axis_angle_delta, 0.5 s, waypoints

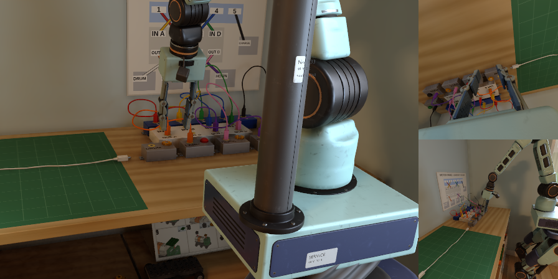R 490 85 138, 26 -1 -97, 4 100 0, 46. Base. Camera -597 453 501, 87 -37 -34, -37 -93 6

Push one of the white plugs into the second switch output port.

position: -3.6 2.6 -0.5; rotation: -0.05 0.56 0.83 21.4
base: 0.0 0.0 0.0
